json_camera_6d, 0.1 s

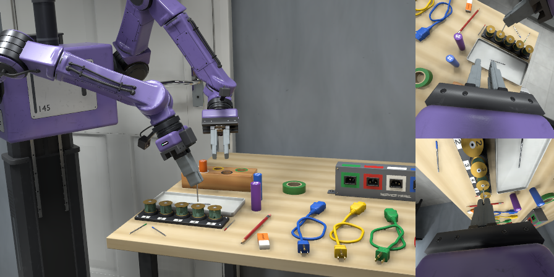R -29 95 1357, 46 88 5, 35 -24 90, 3. L 33 37 1505, 0 85 -52, -100 3 6, 20. Camera 1298, -4 -97 -24
{"right": {"position": [-0.029, 0.095, 1.357], "rotation": [-0.812, 0.403, 0.423, 0.354, -0.237, 0.905], "gripper": 0.003}, "left": {"position": [0.033, 0.037, 1.505], "rotation": [-0.064, -0.519, -0.853, -0.998, 0.030, 0.057], "gripper": 0.020}}

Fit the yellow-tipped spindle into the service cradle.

{"right": {"position": [-0.029, 0.093, 1.356], "rotation": [-0.812, 0.402, 0.423, 0.353, -0.238, 0.905], "gripper": 0.006}, "left": {"position": [0.033, 0.037, 1.505], "rotation": [-0.064, -0.519, -0.853, -0.998, 0.030, 0.056], "gripper": 0.020}}
